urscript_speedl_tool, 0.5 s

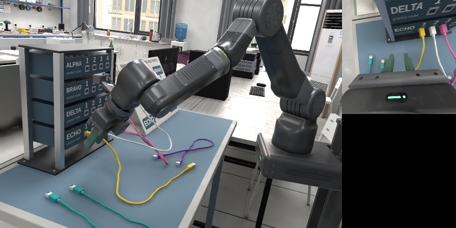R -173 307 683, -50 83 24, 41 -2 91, 27. Camera 414, 3 29 96, 99 -11 0

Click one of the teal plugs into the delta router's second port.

speedl(in_tool([-0.094, -0.145, 0.063, -0.10, 0.04, 0.20]), a=5)
rq_move(192)
